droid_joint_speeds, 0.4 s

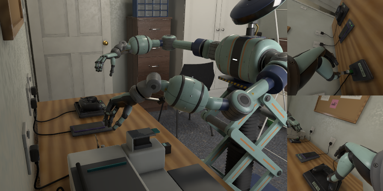R joints 101 68 -103 72 -33 37 133, 669 -421 210, 33 38 -87, 81 36 46, 69, tips 15 5 125, 21 89 125, 4 89 125, -12 89 122. L joints 69 19 -40 58 56 -60 -61, 798 172 151, 57 20 -80, -35 93 -2, 23, tips 15 -27 124, 24 -65 126, 7 -66 126, -10 -41 66. Torso joints 273. Camera 1017 1032 552, -35 -88 -31, -93 37 0

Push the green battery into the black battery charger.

[0.00, 0.00, 0.00, 0.00, 0.00, 0.00, 0.00, 0.28, 0.000, 0.000, 0.000, 0.000, 0.000, 0.000, 0.000, 0.000, 0.000, 0.000, 0.000, 0.000, -0.39, 0.35, 0.20, 1.21, -0.24, -0.21, 1.12, 0.76, 0.000, 0.000, 0.000, 0.000, 0.000, 0.000, 0.000, 0.000, 0.000, 0.000, 0.000, 0.000, 0.000]
